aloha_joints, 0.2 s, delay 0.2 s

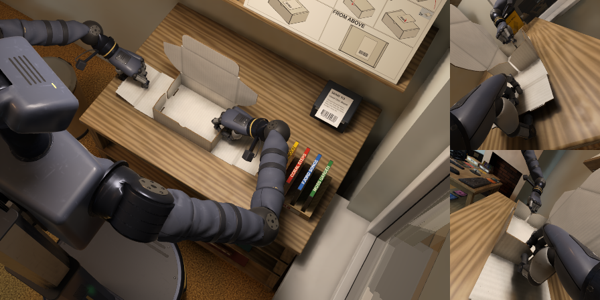R joints 33 39 -49 72 112 -64 -84, 488 -157 816, -7 36 -93, 10 93 35, 0, tips 18 37 105, 19 51 107, 7 45 63, -10 43 55, -22 41 51. L joints 52 45 -85 73 128 -44 -90, 499 171 784, 2 -21 -98, -9 97 -21, 30, tips 16 -16 107, 16 -78 108, 7 -44 74, -10 -41 66, -22 -40 59. Torso joints 760. Base. Camera -125 -498 2228, 37 19 -91, 52 -85 3
[0.900, 0.780, -1.480, 1.277, 2.232, -0.771, -1.579, 0.31, 0.016, -0.016, 0.107, 0.016, -0.078, 0.108, 0.007, -0.044, 0.074, -0.010, -0.041, 0.066, -0.022, -0.040, 0.059, 0.574, 0.685, -0.850, 1.261, 1.951, -1.123, -1.459, 0.00, 0.018, 0.037, 0.105, 0.019, 0.051, 0.107, 0.007, 0.045, 0.063, -0.010, 0.043, 0.055, -0.022, 0.041, 0.051, 0.760, 0.000, 0.000, 0.000]

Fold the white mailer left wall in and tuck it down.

[0.998, 0.802, -1.518, 1.442, 2.161, -0.723, -1.380, 0.32, 0.015, -0.016, 0.107, 0.016, -0.078, 0.108, 0.007, -0.044, 0.074, -0.010, -0.041, 0.065, -0.021, -0.040, 0.059, 0.571, 0.679, -0.851, 1.244, 1.956, -1.131, -1.472, 0.00, 0.019, 0.049, 0.099, 0.022, 0.038, 0.098, 0.007, 0.045, 0.063, -0.010, 0.043, 0.055, -0.021, 0.041, 0.051, 0.760, 0.000, 0.000, 0.000]
